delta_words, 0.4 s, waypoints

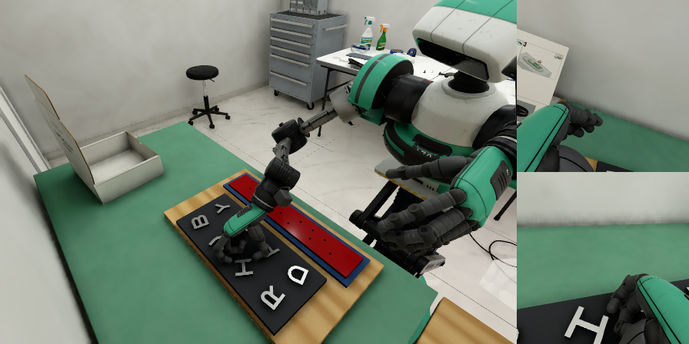R -39 542 355, 6 89 -46, -99 0 -13, 29, tips 16 16 107, 16 77 108, 6 44 74, -10 40 66, -22 39 60. L 187 268 278, -74 58 34, 40 -4 92, 96, tips 15 12 123, 21 -106 124, 4 -106 125, -13 -107 122, -28 -104 102. Camera 573, 0 62 79, 100 1 0

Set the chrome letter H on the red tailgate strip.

R right 0 tipleft 1 close 10t500507500i501491500m500500500r500500500l500500500 L right 0
